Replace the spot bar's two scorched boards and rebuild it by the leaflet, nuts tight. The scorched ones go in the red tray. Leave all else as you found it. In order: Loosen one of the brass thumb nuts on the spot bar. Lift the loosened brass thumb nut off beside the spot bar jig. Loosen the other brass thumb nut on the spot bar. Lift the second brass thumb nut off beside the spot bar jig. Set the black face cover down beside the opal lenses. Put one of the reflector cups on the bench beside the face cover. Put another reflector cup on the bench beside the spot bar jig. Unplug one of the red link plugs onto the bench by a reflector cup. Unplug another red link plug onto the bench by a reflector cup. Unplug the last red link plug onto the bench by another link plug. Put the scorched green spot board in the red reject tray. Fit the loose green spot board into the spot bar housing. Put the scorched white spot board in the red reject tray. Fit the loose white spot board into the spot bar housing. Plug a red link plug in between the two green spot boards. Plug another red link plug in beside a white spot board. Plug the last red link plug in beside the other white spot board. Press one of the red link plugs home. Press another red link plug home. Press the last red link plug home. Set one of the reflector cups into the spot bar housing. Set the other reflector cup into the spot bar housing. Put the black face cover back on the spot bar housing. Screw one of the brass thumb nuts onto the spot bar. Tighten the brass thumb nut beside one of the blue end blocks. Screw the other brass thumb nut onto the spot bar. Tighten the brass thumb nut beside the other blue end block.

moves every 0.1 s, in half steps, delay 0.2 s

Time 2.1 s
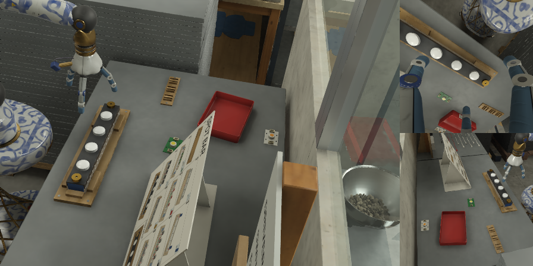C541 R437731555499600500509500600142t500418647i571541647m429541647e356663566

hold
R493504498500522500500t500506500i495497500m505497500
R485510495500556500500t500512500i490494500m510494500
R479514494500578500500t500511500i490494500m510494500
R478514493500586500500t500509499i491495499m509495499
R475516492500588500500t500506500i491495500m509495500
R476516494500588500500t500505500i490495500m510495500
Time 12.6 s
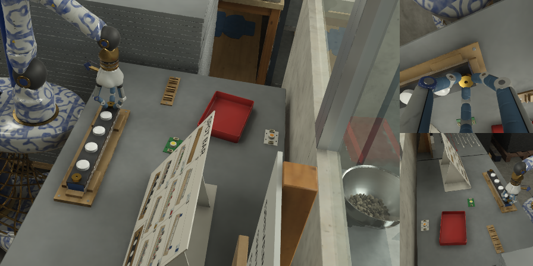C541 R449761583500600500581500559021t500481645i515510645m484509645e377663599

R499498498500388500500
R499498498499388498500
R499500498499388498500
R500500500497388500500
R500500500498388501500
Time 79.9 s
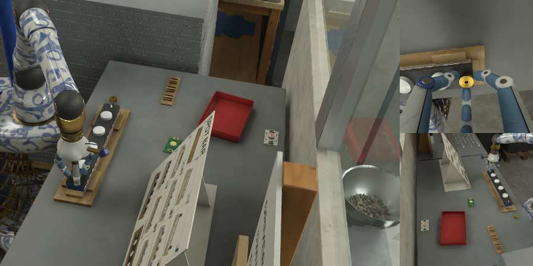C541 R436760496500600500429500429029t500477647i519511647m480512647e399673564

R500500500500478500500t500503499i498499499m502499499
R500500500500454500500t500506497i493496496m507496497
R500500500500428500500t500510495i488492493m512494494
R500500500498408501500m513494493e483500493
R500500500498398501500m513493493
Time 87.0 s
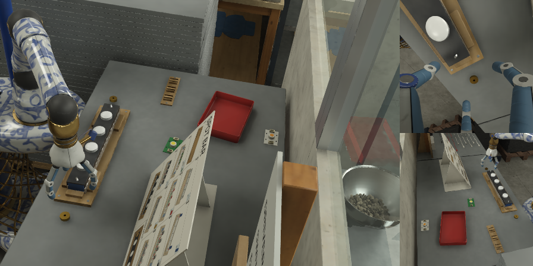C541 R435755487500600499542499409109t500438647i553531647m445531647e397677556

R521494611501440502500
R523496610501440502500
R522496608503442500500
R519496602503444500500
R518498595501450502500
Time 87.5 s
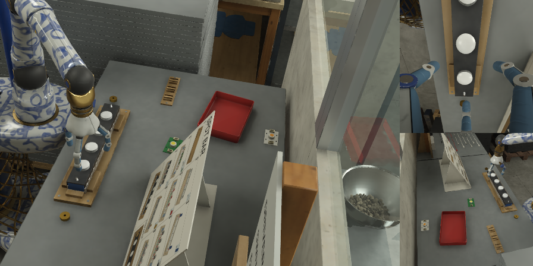C541 R440753516500600499584500445110t500437647i554531647m445532647e392668576

R517502578501458502500
R513506558503468500500
R509514538503478500500
R504520520502488499500
R502514509
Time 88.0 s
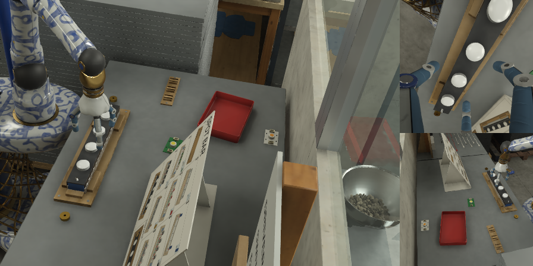C541 R444754537500600499598500482110t500437647i554531647m445532647e388664590

hold
R500500500
hold
R500502500
R498512501
R496524501
R496530501
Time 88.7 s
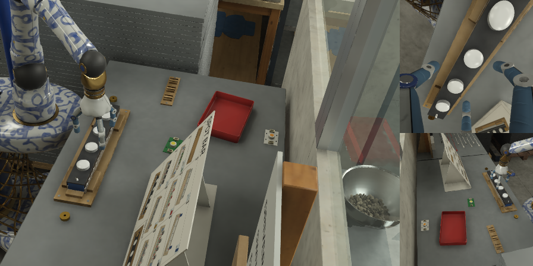C541 R444756539500600500599500485110t500437647i554531647m445532647e388664590

R500530500
R500524500
R500514500
R500506500
R500502500
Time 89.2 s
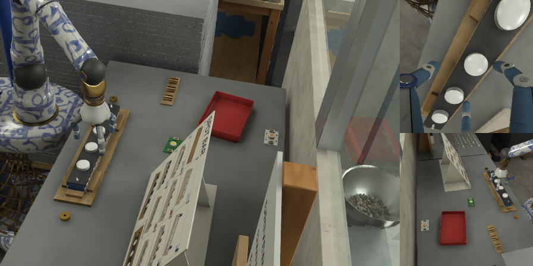C541 R444763539500600500599500485110t500437647i554531647m445532647e389665588

hold
hold
Rt500517501i489493501m511494501
hold
Rt500516500i489494500m511494500
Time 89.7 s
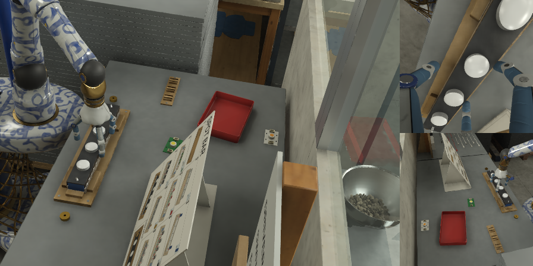C541 R444765539500600500599500485110t500438647i554531647m445532647e389665587

Rt500514499i489493500m511493500
Rt500511498i490492499m510492499
Rt500507499i491491499m509491499
Rt500508499i492489499m509490499
Rt500512498i492488499m508488499
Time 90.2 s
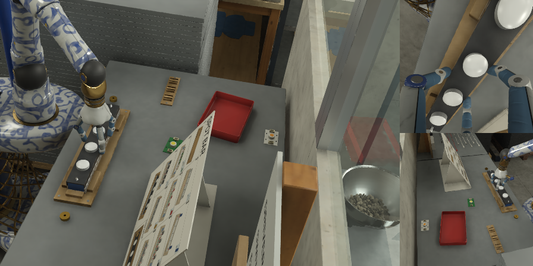C541 R444765539500600500599500485077t500460647i542526648m458526648e389665587

Rt500516496i494487498m507487498
hold
Rt500506499i498497499m502497499
Rt500509498i498495498m502495498
R497496500t500512498i498494499
R498482501t500515497i497490499m502494499
R498464501t500517495i495487498
R502456509t500519494i494486498m502494499
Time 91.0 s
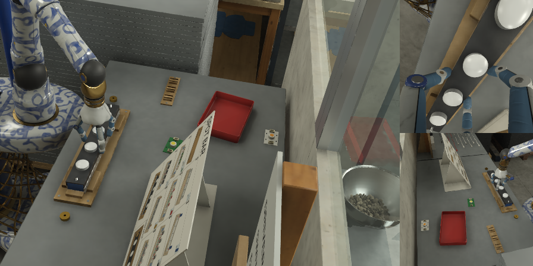C541 R444764539500600500599500485075t500461647i541526647m459526646e389665587

R507458518500496500500
R517464535500492500500
R527472553500488500500
R534482573501484502500
R539490585501482502500
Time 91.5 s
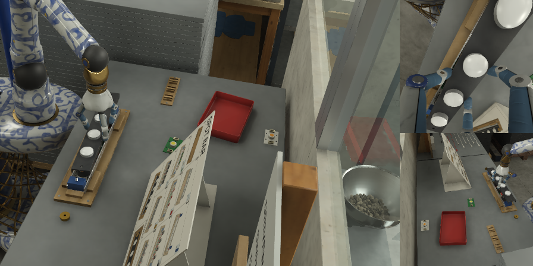C541 R446754545500600500599500489075t500462647i541526647m460528646e387664593

R543494593500480500500
R542498595500478500500
R542498595502478499500
R544498594502480499500
R544498594502480499500
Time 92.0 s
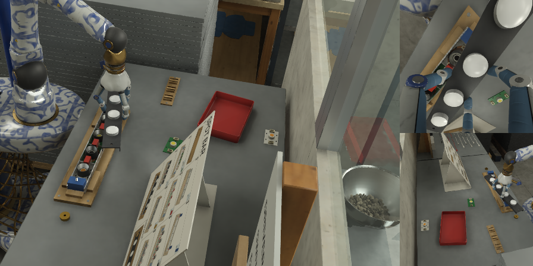C541 R456753566500600499600500505075t500462647i541526647m460528646e386664599

R543500593503480500500
R540504590503480500500
R538510581502482499500
R531520566502484499500e533508474
R524530553500486500500e536510472
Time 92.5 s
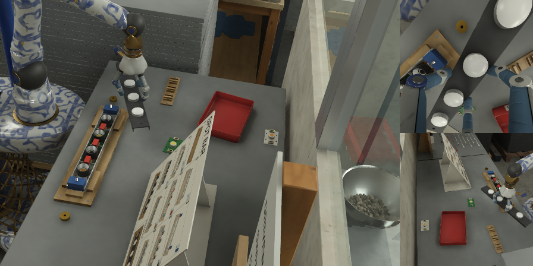C541 R468754594500600500597500525074t500462647i541526646m460528646e390664597

R519540537502488499500
R511550525502490499500
R505556512
R503556503
R500544500
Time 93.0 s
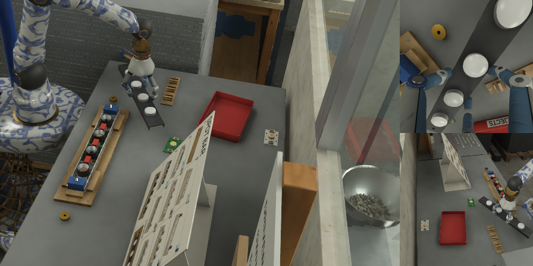C541 R473765605500600500593500536075t500462647i541526646m460528646e400666591

R499528498
R497512500500498500500
R500502500
hold
hold
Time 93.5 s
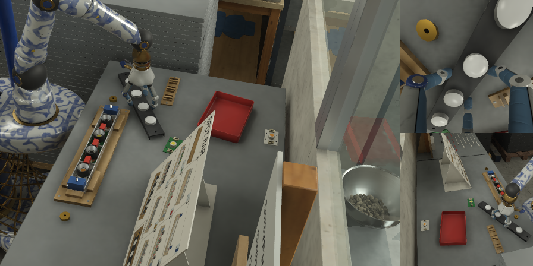C541 R473774605500600500593500537074t500463647i541526646m460528646e406668588

R500502500t500502500i495490499m502495500
Rt500501500i498497500m500498500
R500502500t500500499i501500500m499500500
R500502500t500500499i501501500m498501500
R501500502t500499500i502501500m498501500
R503498500t500499500i503501500m497501500
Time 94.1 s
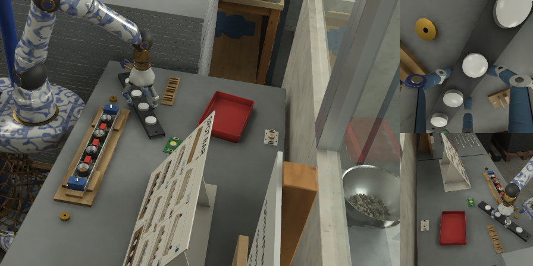C541 R474774605500600500593500537076t500460647i542526646m460528646e406669588

R503496500t500494500i506503500m494502500
R501494502t500483499i510505500m490503500
R500482500t500482500i511505500m489503501
R499468498t500488500i507502500m493501501
R499456496t500496500i502500500m498499500
R497450490i498498500m501498500
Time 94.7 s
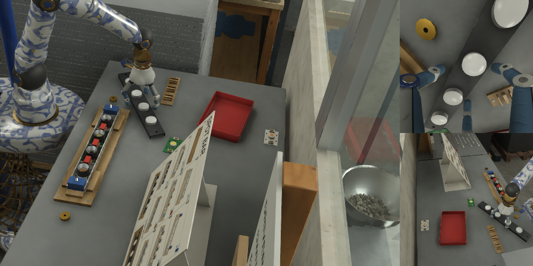C541 R474772605500600500593500537101t500445646i552531647m449532646e406668588

R491452471500494500500i497498500m502498500
R484458453500488500500
R478468435498484501500
R472476418498482501500
R467484410500480500500
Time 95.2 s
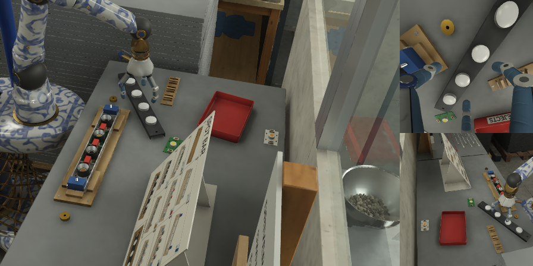C541 R472760599500600500591499541104t500441646i552530647m448530647e397666592

R466486405500478500500
R466488402498478501500
R466490402497478503500
R467488404498478501500
R467488404498480501500
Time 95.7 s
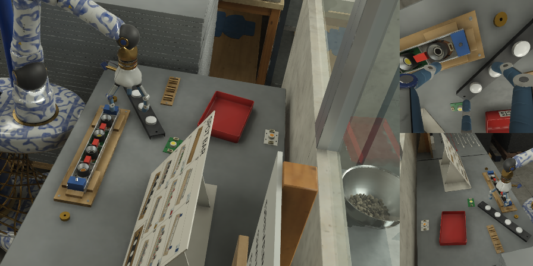C541 R464755575501600501582499557103t500441646i552530647m448530647e390664595

R469490405498480501500
R470490410498480501500
R473490420497482500500
R476494436497486500500
R482498455498490501500
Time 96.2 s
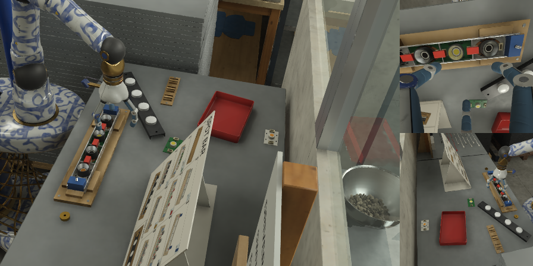C541 R455752550500600501569499572103t500441646i552530647m448530647e390665590

R490500467498492501500
R496500483
hold
R500500500
hold
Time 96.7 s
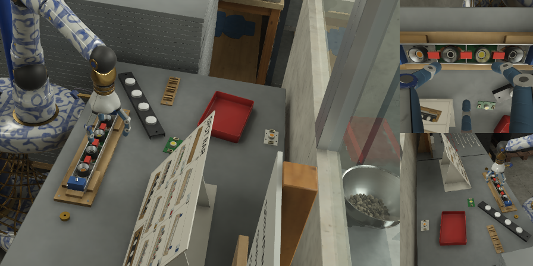C541 R451752538500600500562500578103t500441646i552530647m448530647e390665586

R500500503t500501500i498499500m502499500
R497502518t500507500i493496500m507496500
R494504536t500510500i490494500m510494500
R493506556t500510500i490494500m510494500
R492506570t500507500i490494500m510494500
